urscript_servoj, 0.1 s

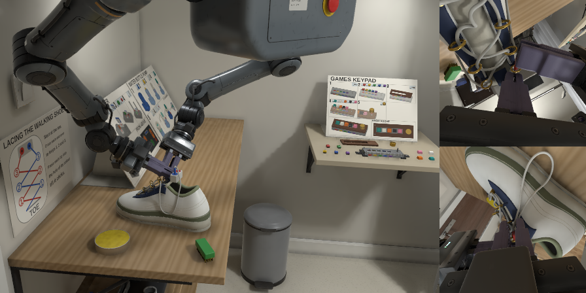R joints 41 26 -76 70 -56 12 140, 374 -10 124, -27 69 -67, -46 -70 -54, 13. L joints 58 20 -106 65 -47 43 -39, 339 8 148, -55 -67 -51, 32 -73 61, 2. Torso joints 645. Base. Camera -542 642 648, 68 -64 -36, -68 -73 3
servoj([0.7165, 0.4518, -1.3291, 1.2252, -0.9716, 0.2119, 2.4475]) # right
rq_move(220) # right
servoj([1.0044, 0.3509, -1.8529, 1.1268, -0.8268, 0.7550, -0.6887]) # left
rq_move(249) # left
set_torso([0.645])
set_base([0.000, 0.000, 0.0000])

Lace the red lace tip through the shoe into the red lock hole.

servoj([0.7183, 0.4566, -1.3275, 1.2302, -0.9748, 0.2129, 2.4484]) # right
rq_move(201) # right
rq_move(251) # left
